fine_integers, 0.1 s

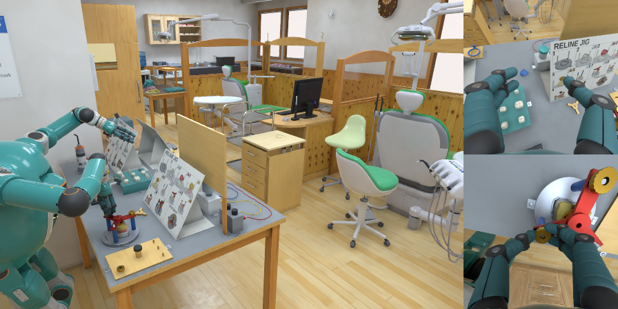R 364 -122 97, 2 1 -100, 56 -83 1, 14, tips 0 -15 145, 12 14 146, -12 18 146. L 484 215 314, 82 -5 -57, -3 -100 5, 73, tips 0 46 145, 12 -45 147, -12 -44 147. Base. Camera 549 -1422 801, 26 90 -35, 96 -28 -1
36354,-12154,9726,30012,9277,325,1420,0,-1542,14452,1152,1360,14599,-1151,1817,14620,48448,21508,31367,27319,-28,14269,7280,0,4559,14542,1151,-4453,14670,-1151,-4410,14655,0,0,0

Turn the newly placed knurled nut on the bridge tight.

36338,-12172,9751,29903,9629,327,8,0,763,13339,1151,-127,13978,-1152,-224,13745,48411,21483,31378,27320,-28,14273,7366,0,4641,14539,1151,-4537,14670,-1151,-4443,14656,-15,5,-2
